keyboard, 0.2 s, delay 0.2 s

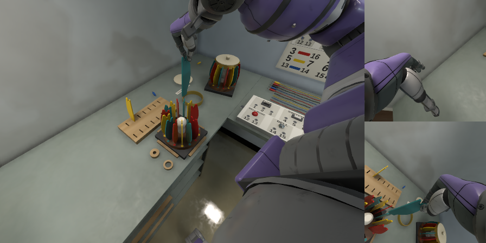R 16 191 424, 17 93 31, -67 -12 73, 0, tips 15 41 124, 16 53 125, 6 45 63, -10 43 56. L -462 146 44, 0 100 0, 65 0 -76, 96, tips 15 12 123, 21 -106 124, 4 -106 125, -13 -107 122. Base. Head -41 49. Camera 558, 0 76 65, 100 0 0

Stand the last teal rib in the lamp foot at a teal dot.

R> d25 f13 s6 e14
